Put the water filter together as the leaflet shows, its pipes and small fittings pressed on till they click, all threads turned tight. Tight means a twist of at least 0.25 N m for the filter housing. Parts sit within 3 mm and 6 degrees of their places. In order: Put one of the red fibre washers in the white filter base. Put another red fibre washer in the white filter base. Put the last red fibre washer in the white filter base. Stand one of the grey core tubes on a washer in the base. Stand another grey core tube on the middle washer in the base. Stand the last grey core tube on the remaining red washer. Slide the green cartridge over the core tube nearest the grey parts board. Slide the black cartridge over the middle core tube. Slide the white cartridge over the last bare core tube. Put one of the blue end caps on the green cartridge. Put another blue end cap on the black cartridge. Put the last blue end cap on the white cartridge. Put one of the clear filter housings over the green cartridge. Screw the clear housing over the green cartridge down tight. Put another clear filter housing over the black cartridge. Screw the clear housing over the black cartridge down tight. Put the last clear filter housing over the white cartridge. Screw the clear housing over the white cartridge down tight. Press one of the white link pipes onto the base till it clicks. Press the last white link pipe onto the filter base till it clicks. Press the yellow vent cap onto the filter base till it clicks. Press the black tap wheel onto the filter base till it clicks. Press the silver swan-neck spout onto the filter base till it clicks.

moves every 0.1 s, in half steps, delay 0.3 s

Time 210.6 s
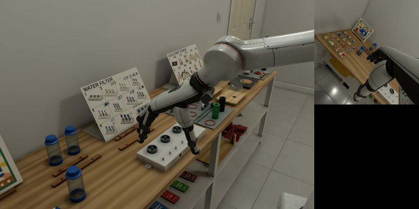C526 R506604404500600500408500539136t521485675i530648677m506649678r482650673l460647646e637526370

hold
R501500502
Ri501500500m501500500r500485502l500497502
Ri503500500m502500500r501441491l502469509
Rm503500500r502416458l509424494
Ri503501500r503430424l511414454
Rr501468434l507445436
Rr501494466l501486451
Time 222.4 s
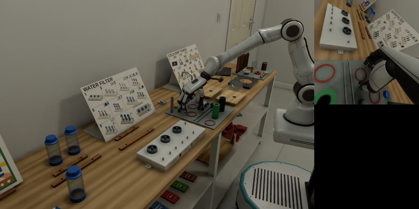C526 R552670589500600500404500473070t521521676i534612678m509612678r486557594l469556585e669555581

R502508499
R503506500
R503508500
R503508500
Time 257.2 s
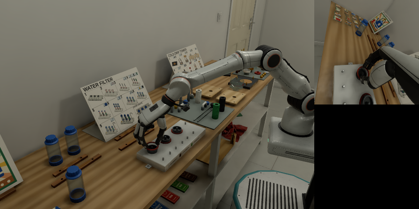C526 R494662490500600500404500473036t521541676i534596678m509600679r486560580l469559572e622577529

R503506500
R503506500
R503504500
hold
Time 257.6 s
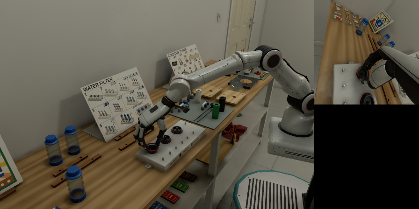C526 R494664490500600500404500473036t521541676i534596678m509600679r486560580l469559572e622577529

hold
Rr499501500
Rt501510497i499497499m500494497r500499502l501499502
Rt501497500i500504500m500500499r500498509l501498508
Rt500488500i500508500m500504499r500498508l501498507
Rt500486501i500509501m500505500r500499505l501498509
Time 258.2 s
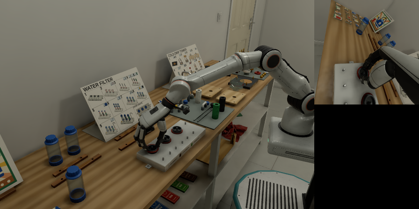C526 R494666490500600500404500473036t521541676i534596678m509600679r486560580l469559572e621577529

Rt500488500r500497505l500499506
Rt500496500i500502500r500498505l500499504
Rr500500503
Rr500501502
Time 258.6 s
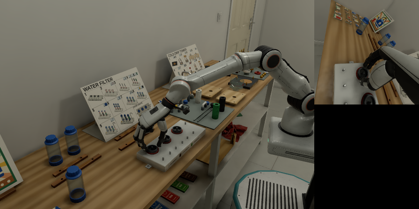C526 R494666490500600500404500473051t521531676i533603678m509603678r486558588l470556580e621577529

hold
hold
R501488502r500500501
R501480502
R503482500
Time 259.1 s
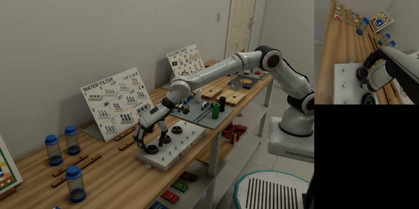C526 R494666490500600500404500473057t521527676i533605678m509605678r486557593l469555585e621577529

hold
hold
hold
R504476512t500506500i500495500m500495500
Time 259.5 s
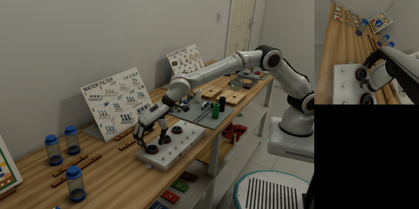C526 R494663490500600500404500473057t521527676i533605678m509605678r486557594l469555585e622577529

R510458525t500511500i500489500m500489500
R516456553t500512500i500489500m500488500
R525468582t500510500i500490500m500494500
R532476604t500503499i500499499m500498499r500500499
R537476616t500499500i500499500m500498500r500501500
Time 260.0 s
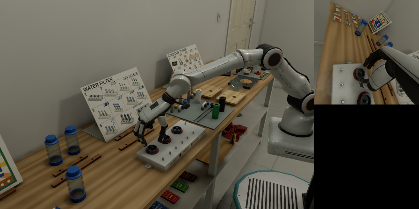C526 R494659492500600500404500473046t521533677i533600678m509600678r486557594l469555585e624575530

R537478623t500499500m500499500
R537478623t500506499i500496500m500497499r500500499l501500498
R537480623500502497500t500501500i500499500m500498500r500499500l501500500
R537480620t500501500m500499500
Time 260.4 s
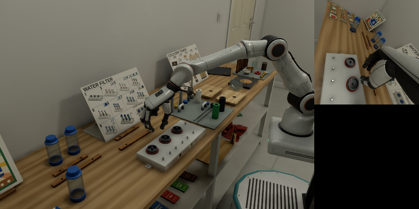C526 R500653513499600500404499473032t522540676i533593677m509593677r486557593l470555584e631566539

R539480622t500505499i500497499m500497499r500500498l500501499
R539478626t500499500i500500501m499500500r500501500l500500501
R537478623t500505499i500497500m500497500r500501498l500500499
R537478623t500498501i500501500m500501501r500500502l500500501
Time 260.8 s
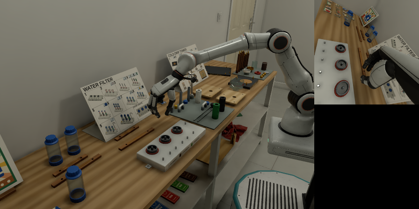C526 R507649539499600500404499474028t521542676i533591678m509591677r486557593l470555584e638561548

R536482619t500503500i500498499m500499500r499500500
R535482614t500497501i500501500m500501500r500500502
R532484604r500500501
R529488589m500501501
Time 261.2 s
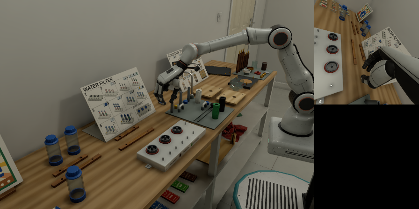C526 R516644569499600500404499474023t522545676i533589678m509589677r486557593l470556584e644558558

R522504571
R516520553
R510532530
R505530509
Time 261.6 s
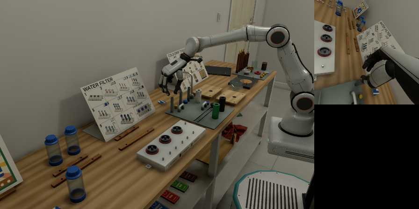C526 R521642589499600500404499473025t521543676i533590678m509590678r486557594l470556584e645559563

R502518499
R502504499
hold
hold
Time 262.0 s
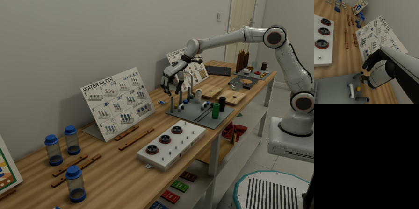C526 R523648596500600500404500474026t521543676i533590678m509590678r486557594l470556584e644561566

hold
R499512498
R498524497
R499534498
R502532499
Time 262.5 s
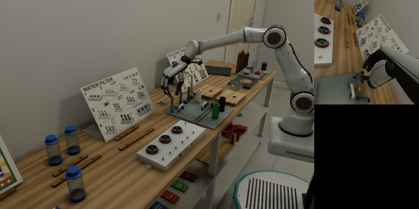C526 R523648596500600500404500474026t521543676i533590678m509590678r486557594l470556584e644561566

R503528500
R503520500
hold
hold
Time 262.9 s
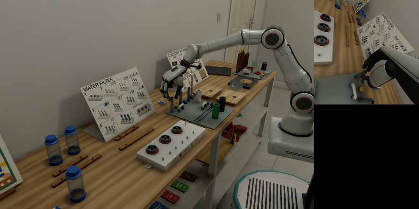C526 R522655596500600500404500474026t521543676i533590678m509590678r486557594l470556584e642562567

hold
hold
Rt500502500i500499500m500496499
Rt500504500i500496500m500494499
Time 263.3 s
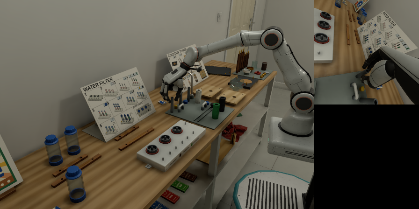C526 R523658596500600500404500474026t521543676i533590678m509590678r486557594l470556584e641562567

Rt500504500
Rt500504500i500496500m500496500
Rt500504500i500496500m500496500
Ri500496500m500496500
Rt500504500i500496500m500496500
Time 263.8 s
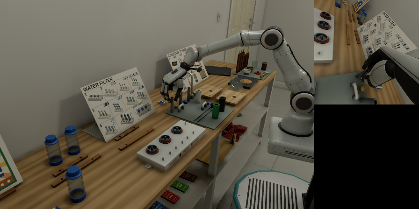C526 R523658596500600500404500474017t522547676i533586678m509584677r486557594l470556584e641562567

Rt500499500i500496500m500496500
Rt499500500i500501500m500501500
R502500499t500505498i500499499m500499499r500500499l501500499
Rt501510497i499499499m500499499r500500496l501500496
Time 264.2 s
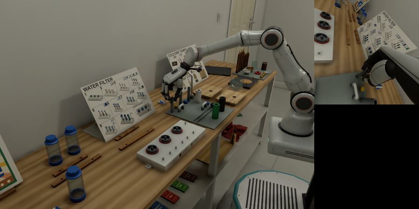C526 R523658596500600500404500474011t522549677i534582678m509581678r486557594l470556584e641562567

Rt501510497i499496499m500496498
Rr500500496l501501496
Rr500500496l501501496
Ri499496498r500500496
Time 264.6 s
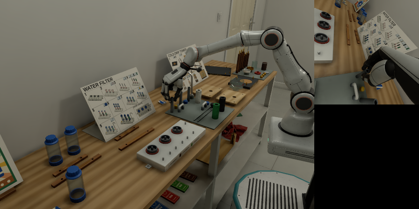C526 R522658596500600500404500474009t522551676i533582678m509581678r486557591l470556582e641562567

Rr500501496l500501497
Rr499501496l500501497
R503496500
R503486500r499501496l500501497
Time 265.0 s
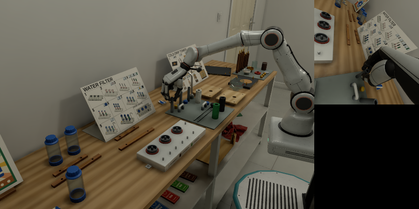C526 R522658596500600500404500474009t522551676i533582677m509580677r486557586l470557578e641562567

R501476502
R502466499
R502460493r500502498l500501499
R502452473
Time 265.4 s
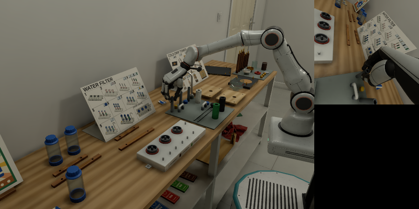C526 R523656596500600500404500474009t522551676i533582677m509580677r486558582l469559574e642562567

R503448445
R504456411i500496499r500502499
R506466390
R505470375
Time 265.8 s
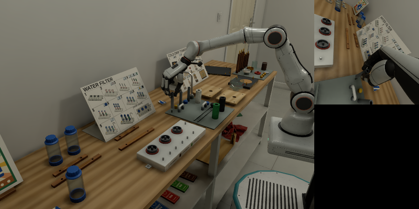C526 R523648592500600500404500474009t522551676i533582677m509580677r486560580l469560573e644560565

R505470372
R506470374
R508472380
R507474391
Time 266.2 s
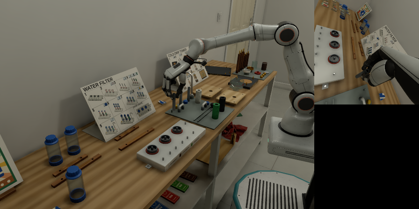C526 R524640567500600500403500474008t522551676i534582677m509580677r486561579l469560573e651555556

R505480402
R504496421
R504516444
R502528470
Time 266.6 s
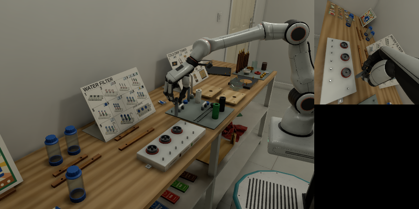C526 R525635542500600501403500474008t522551676i534582677m509580677r486561579l469560573e656552548

R503528490
R503518500
hold
hold
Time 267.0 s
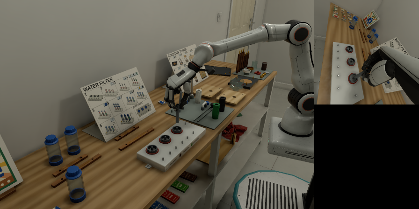C526 R526639531500600501403501474008t522551676i534582677m509580677r486561579l469560573e657552545

hold
hold
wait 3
R506506501500500503500
R508514501499500506500
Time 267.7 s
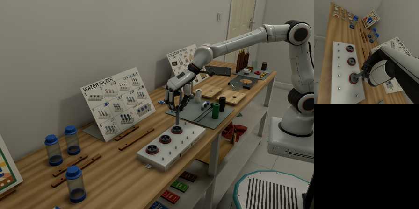C526 R526641531500600500404500474008t522551676i534582677m509580677r486561579l469560573e656552545

R506516501
R503514500500500503500
hold
hold
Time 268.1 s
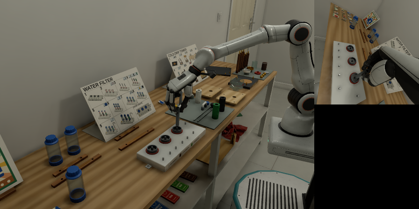C526 R526643531498600500404498474008t522551676i534582677m509580677r486561579l469560573e657552545

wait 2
R504500502
R504504502
R503508500
R501508502
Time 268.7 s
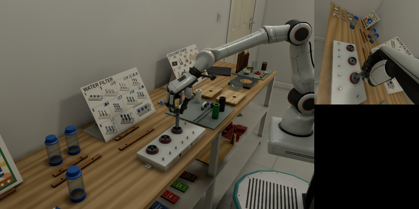C526 R526645531497600500404497474008t522551676i534582677m509580677r486561579l469560573e657552545

R501508502
R501508502
R503508500
R503508500
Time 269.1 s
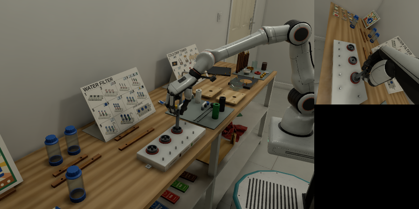C526 R526646531497600500404497474008t522551676i534582677m509580677r486561579l469560573e656552545

R503506500
R503508500t501507498m500495498
R503506500
R504508502
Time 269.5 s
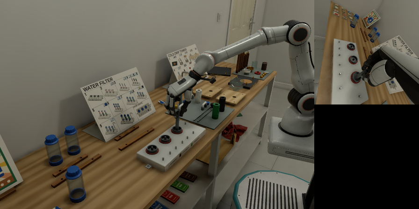C526 R526649531497600500404497474008t522551676i534582677m509580677r486561579l469560573e656552545

R502506503
R501504502
R503502500
hold
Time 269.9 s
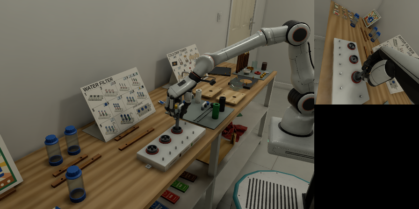C526 R526651531497600500404497474008t522551676i534581677m509580677r486561579l469560573e655552545

hold
R501498502
hold
hold
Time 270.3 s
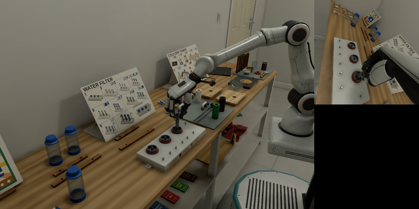C526 R526652531497600500404497474008t522551676i534581677m509580677r486561579l469560573e655552545

R503498500
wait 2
Rt500503499i499498499m500498499
Rt500501500i500499500m500499500
Rt500499500i500501500m500501500
Rt500499500i500502500m500502500
Rt500498500i500503500m500503500
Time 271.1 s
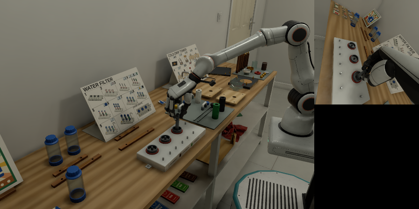C526 R526652531497600500404497474009t522551676i534581677m509580677r486561579l469560573e655552545

Rt500497500i500503500m500503500
Rt500495500i500505500m500507500r500498505l501497503
Rl500498504
Ri500503501r500497510l501497508
Rm500502501l500499505
Rr500500505
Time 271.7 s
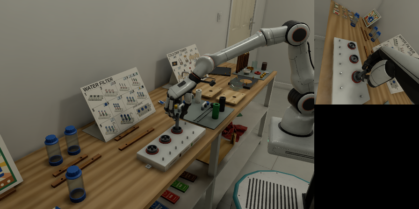C526 R526652531497600500404497474018t522546676i534586677m509585677r486560580l469559573e655552545

Rr500500503l501500502
Rt499499501r500500503l501500502
Ri500501500l501500502
Rr500499502l500500502
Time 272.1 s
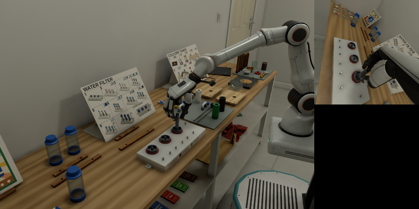C526 R526652531497600500404497474024t522544676i534589678m509590678r486558590l469556580e655552545

R504486502l500500502
R504464502l500499502
R503442510
R506428524
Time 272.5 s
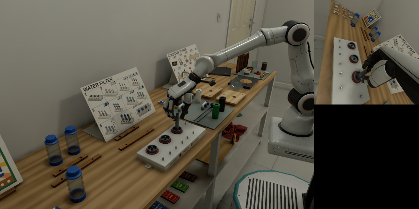C526 R526652531497600500404497474026t521543677i534590678m509590678r486557593l469556583e655552545

R510440555l501500500
R515470592
R519494617500500497500
R521502625
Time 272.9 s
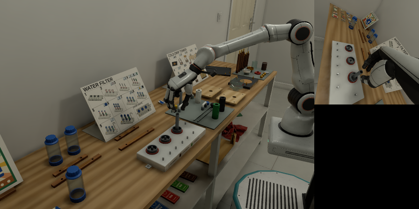C526 R527639535497600500404497474026t521543677i534590678m509590678r486557594l469555585e658551546

R523504624
R523506624500500497500
R521504622
R521504625
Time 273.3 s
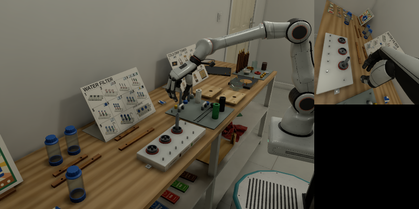C526 R530637560498600500404498473026t521543677i534590678m509590678r486557594l470555585e660551550

R520504621
R521504618500500497500
R519506609
R519506599
